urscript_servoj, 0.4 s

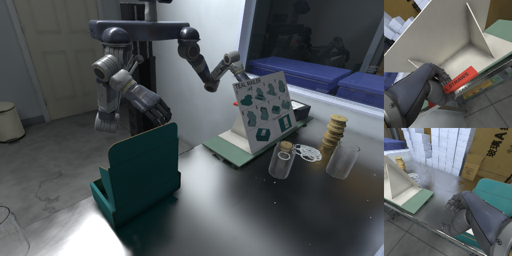R joints 48 40 -20 112 61 -105 15, 456 -241 947, 4 50 -86, 99 9 10, 42, tips 15 18 124, 21 75 125, 4 75 125, -13 76 121, -28 78 109. L joints 78 44 -62 123 42 -90 13, 440 308 878, 11 1 -99, -99 2 -11, 23, tips 15 -26 125, 22 -65 126, 4 -64 126, -12 -63 122, -27 -60 109. Torso joints 466. Base. Camera 1016 -628 1275, -63 61 -49, 67 74 5
servoj([0.8443, 0.6928, -0.3475, 1.9612, 1.0616, -1.8259, 0.2698]) # right
rq_move(143) # right
set_thumb([0.015, 0.018, 0.124]) # right
set_index([0.021, 0.075, 0.125]) # right
set_middle([0.004, 0.075, 0.125]) # right
set_ring([-0.013, 0.076, 0.121]) # right
set_little([-0.028, 0.078, 0.109]) # right
servoj([1.3561, 0.7647, -1.0759, 2.1465, 0.7398, -1.5741, 0.2286]) # left
rq_move(193) # left
set_thumb([0.015, -0.026, 0.125]) # left
set_index([0.022, -0.065, 0.126]) # left
set_middle([0.004, -0.064, 0.126]) # left
set_ring([-0.012, -0.063, 0.122]) # left
set_little([-0.027, -0.060, 0.109]) # left
set_torso([0.466])
set_base([0.000, 0.000, 0.0000])

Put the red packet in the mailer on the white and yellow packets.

servoj([0.8441, 0.6951, -0.3471, 1.9606, 1.0626, -1.8273, 0.2719]) # right
set_thumb([0.015, 0.017, 0.124]) # right
set_index([0.021, 0.076, 0.125]) # right
set_ring([-0.012, 0.075, 0.121]) # right
set_little([-0.028, 0.079, 0.109]) # right
servoj([1.0154, 0.8041, -1.1535, 2.2221, 0.5217, -1.6947, 0.5888]) # left
rq_move(233) # left
set_thumb([0.016, -0.040, 0.122]) # left
set_index([0.021, -0.057, 0.124]) # left
set_middle([0.004, -0.061, 0.125]) # left
set_ring([-0.012, -0.061, 0.121]) # left
set_base([0.000, 0.000, 0.0001])
